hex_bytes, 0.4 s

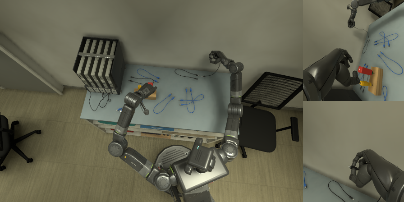R 452 1051 753, -63 73 26, 4 -31 95, 0, tips 17 35 105, 21 54 107, 7 45 63, -10 42 56, -22 42 51. L -10 992 437, -2 94 35, -79 20 -58, 18, tips 17 -23 106, 17 -70 108, 6 -44 74, -10 -40 66, -21 -39 60. Base. Camera 1354, 1 93 36, 100 -1 0

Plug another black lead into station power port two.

AE596D49B67DA8C781FFF8027AA82F7F48518288008008008068127FA800800800800800800800800800CED800800800800800800800800800800800800800800800800800800
